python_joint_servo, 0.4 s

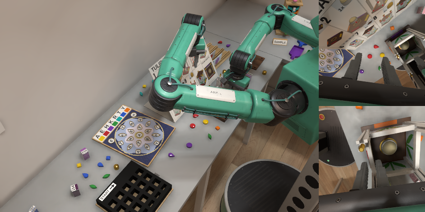R joints 91 -3 -93 110 -90 87 7, 350 141 124, 0 0 -100, 96 27 0, 16. L joints 114 58 -98 114 -73 96 25, 504 284 274, -1 0 -100, -52 -85 0, 40. Torso joints 588. Base. Camera -318 1025 1176, 56 -39 -73, -58 -82 -1
right.servo_j([1.592, -0.051, -1.623, 1.912, -1.571, 1.513, 0.120])
right.gripper.move(0.016)
left.servo_j([1.998, 1.005, -1.719, 1.989, -1.272, 1.681, 0.435])
left.gripper.move(0.040)
torso.move(0.588)
base.move(0.000, 0.000, 0.000)

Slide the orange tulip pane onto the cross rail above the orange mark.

right.servo_j([1.691, 0.031, -1.509, 1.871, -1.438, 1.595, 0.347])
left.servo_j([2.011, 1.145, -1.738, 1.958, -1.312, 1.726, 0.698])
base.move(0.000, 0.000, -0.001)
